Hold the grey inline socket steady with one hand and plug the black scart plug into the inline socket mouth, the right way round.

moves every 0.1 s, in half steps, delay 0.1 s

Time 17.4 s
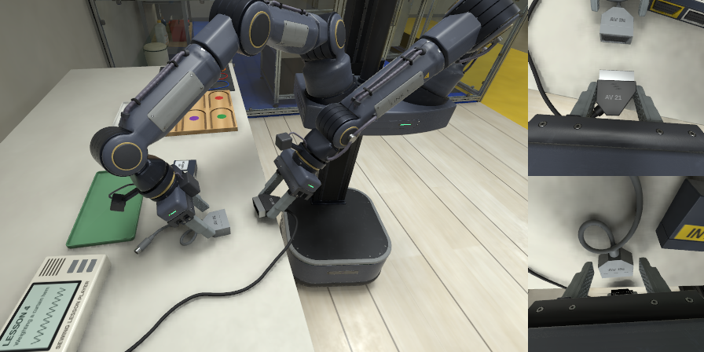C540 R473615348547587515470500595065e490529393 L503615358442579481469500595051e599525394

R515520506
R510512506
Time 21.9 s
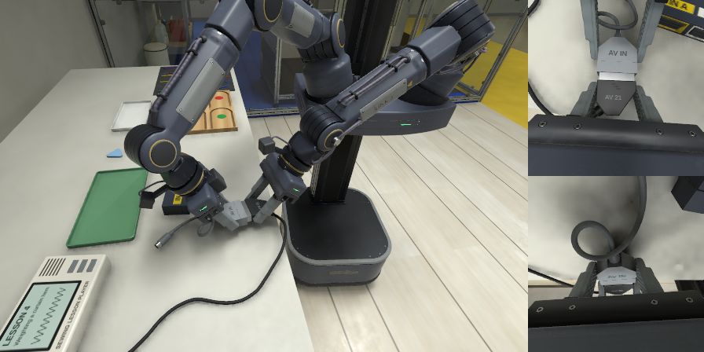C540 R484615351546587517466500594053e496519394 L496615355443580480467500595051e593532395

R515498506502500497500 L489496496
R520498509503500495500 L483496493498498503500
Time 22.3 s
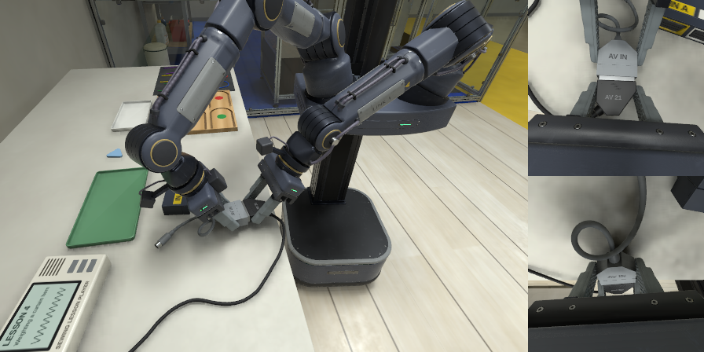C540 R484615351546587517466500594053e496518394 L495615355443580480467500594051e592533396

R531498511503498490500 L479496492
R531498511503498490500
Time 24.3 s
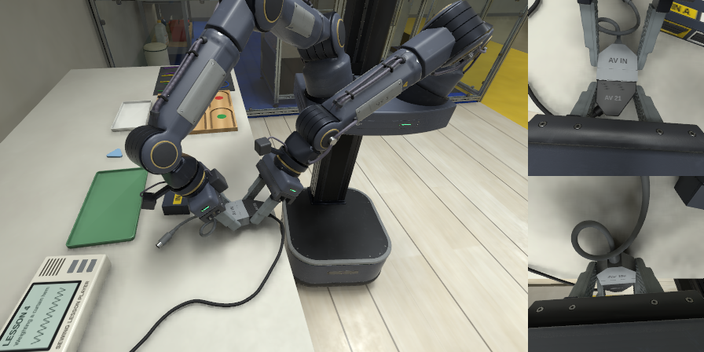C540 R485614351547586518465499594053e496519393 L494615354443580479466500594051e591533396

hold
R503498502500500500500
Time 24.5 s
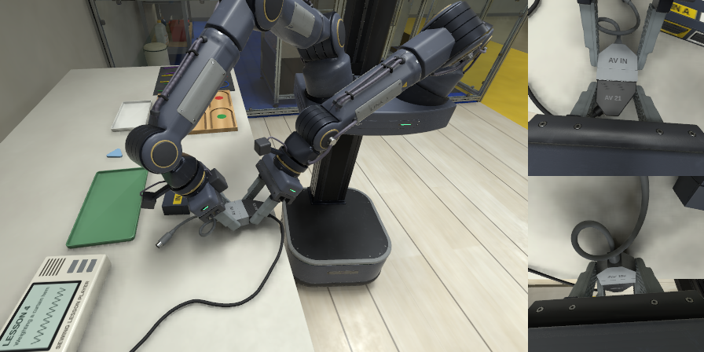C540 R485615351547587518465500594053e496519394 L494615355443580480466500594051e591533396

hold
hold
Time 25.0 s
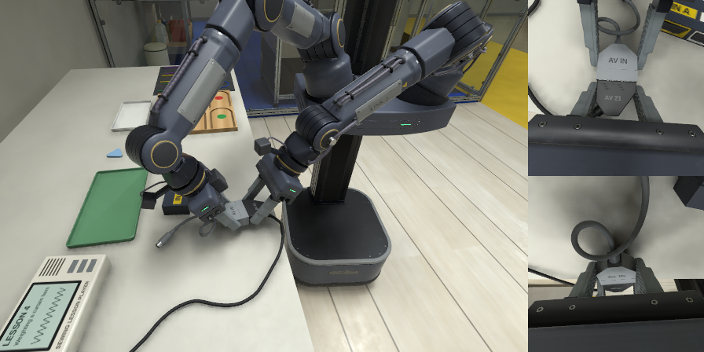C540 R485615351547587518465499594053e496519394 L494615354444580480466500594051e591533396

R502508504 L502508501
R502508501 L502508501
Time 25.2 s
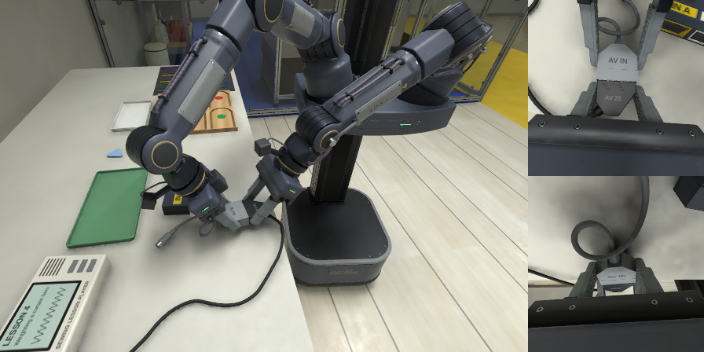C540 R485615351547587518465499594053e496519393 L494616355443580480466500594051e591533396

R503508502 L502508501
R502508504 L502508501
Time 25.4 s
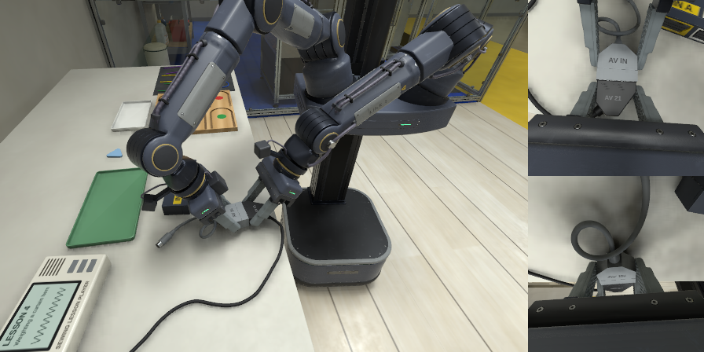C540 R485616351547587518465499594053e495520393 L494617354443580480466500594051e591534396

R502506504 L502508501
R503506502 L502508501
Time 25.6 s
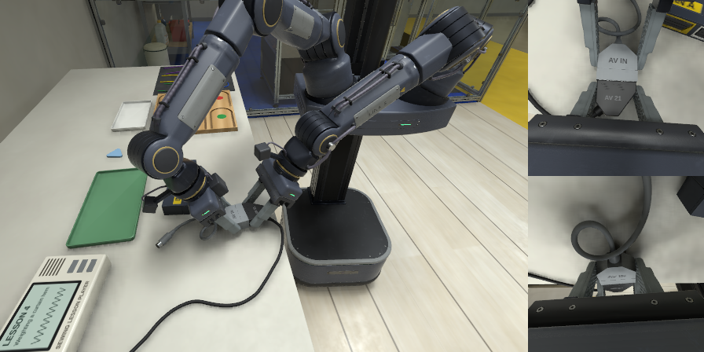C540 R485618351547587518465499594053e495521393 L494618355443580480466500594051e591535396

R503508502 L502508501
R503508502500500500512 L502508501499500502512
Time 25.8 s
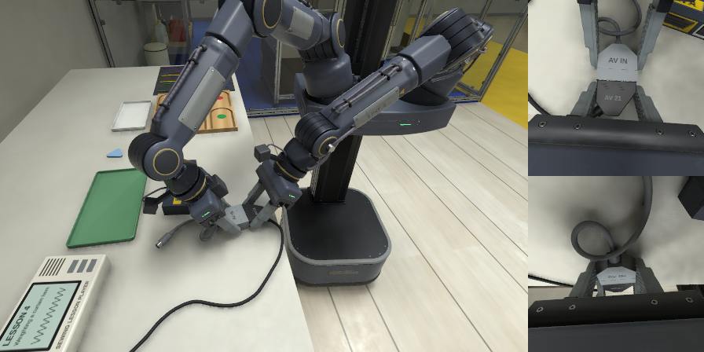C540 R485618351547587518465499594053e495521393 L494619355443580480466500594051e591536396

R502498501 L502498501500500500500
hold
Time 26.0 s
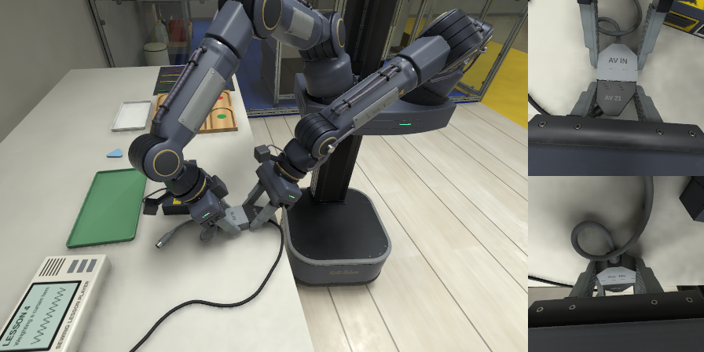C540 R485619351547587518465500594053e495522393 L494619355443580479466500594051e590536396

hold
L502498504
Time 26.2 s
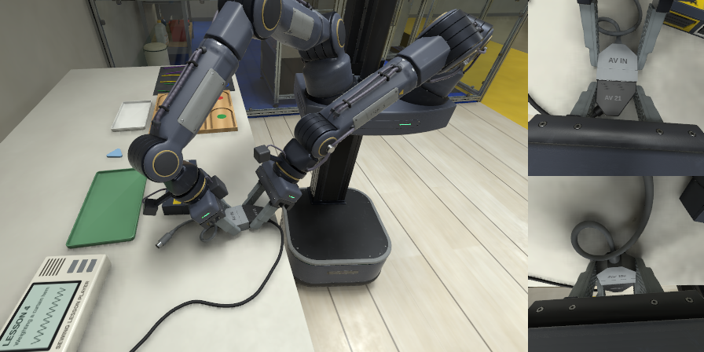C540 R485619351547586518465499594057e495522393 L494619354444580480466500594051e590536396

hold
hold
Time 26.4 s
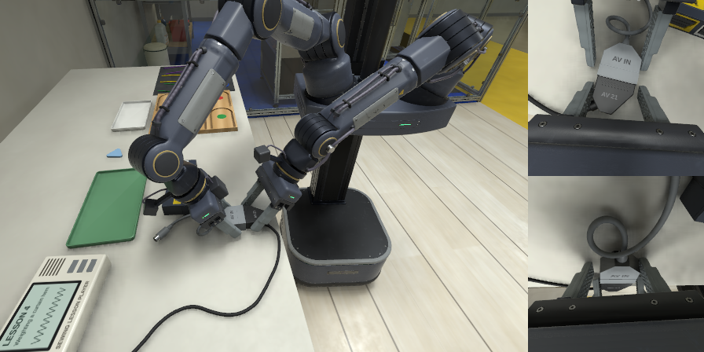C540 R485619351547586518465499594065e495522393 L494619354444580480466500594063e590536396

R496484500 L510488506
R488470497 L520474509
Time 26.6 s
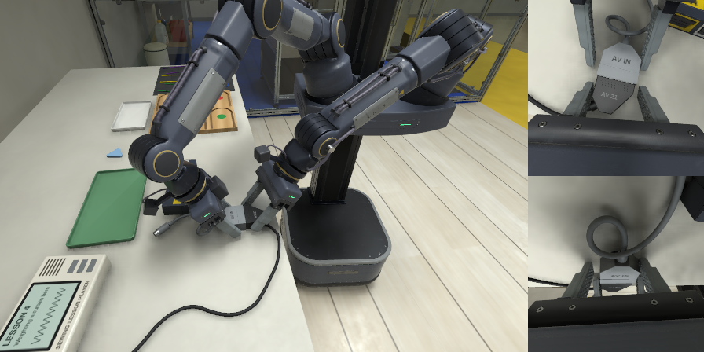C540 R485619351547587518465499594065e495522393 L494619354444580480466500594063e590536396

R476450493 L534452513
R467434490 L545438517
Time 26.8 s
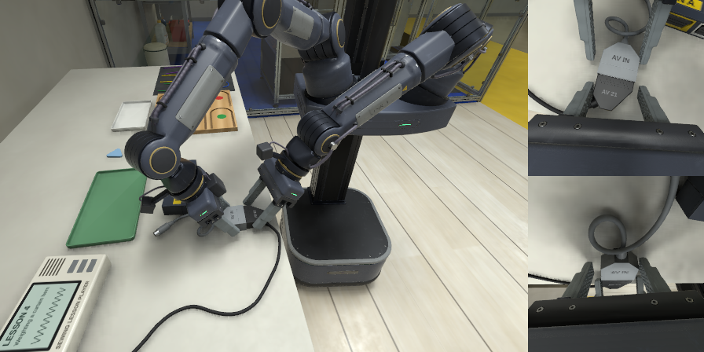C540 R484616351547587518465499594065e495521393 L496617355443580480466500594063e592532396

R460422488 L551428520
R460422488 L551428520
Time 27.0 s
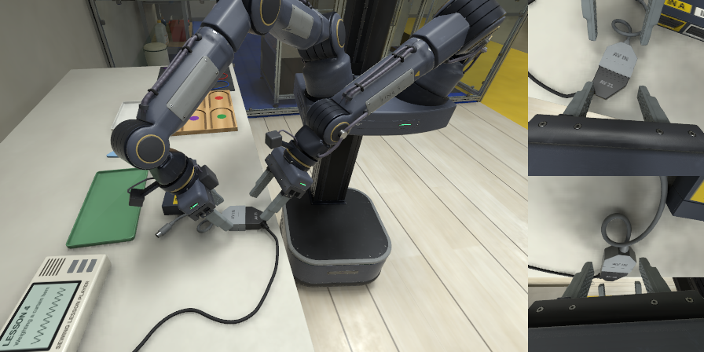C540 R480609349547587518465500594065e494520394 L500610357443580479466500594063e596524396

R467434490 L543438518
R476452493 L533454515
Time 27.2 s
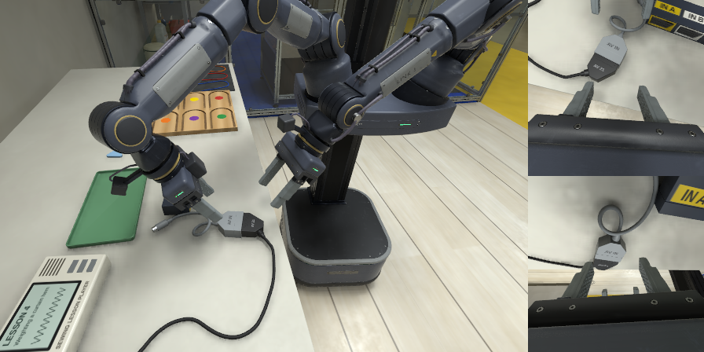C540 R475601348547587518465499594065e493520395 L505603359443580479466500594063e601515397

R490476497 L518478508
hold
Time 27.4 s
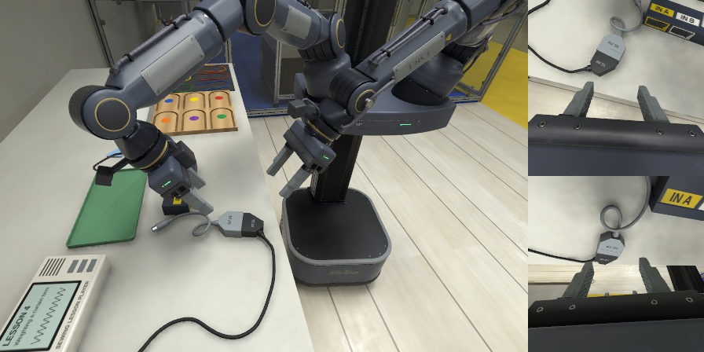C540 R473596347547587518465499594065e492521395 L509598360443580479466500594063e604510398

hold
R501498503
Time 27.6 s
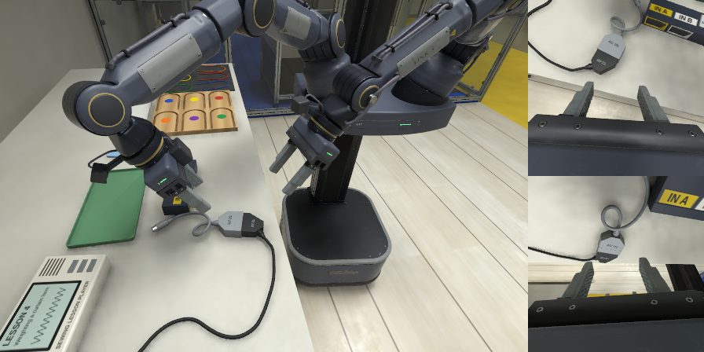C540 R472595346547587518465499594065e492522395 L510597360443580480466500594063e605509398

hold
hold
hold
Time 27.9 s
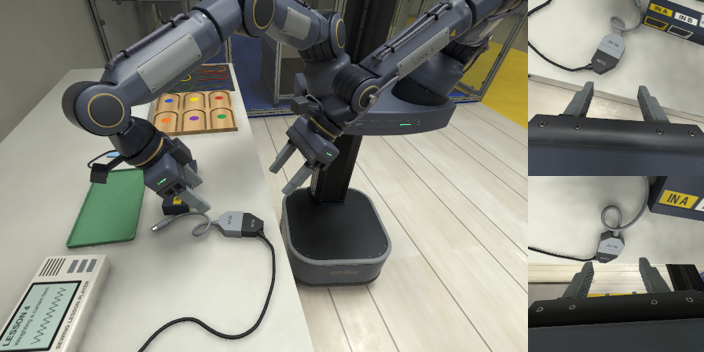C540 R472595346547587518465499594065e492522395 L510597360444580480466500594063e605509398

hold
hold
hold
hold
hold
hold
hold
hold
hold
hold
L502496501
done
